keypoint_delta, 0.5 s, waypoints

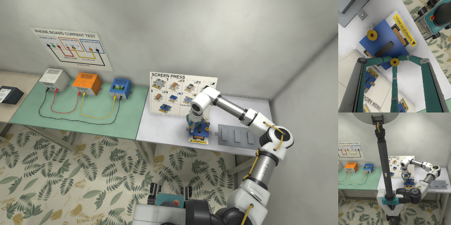R 150 951 435, 0 100 1, -97 0 -24, 22, tips 0 -17 198, 15 9 199, -15 9 198. Base. Camera 998, 0 87 50, 100 0 0

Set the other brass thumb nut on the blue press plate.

R499498501490500523511500472t500498500i502501500m498501500 B500500500
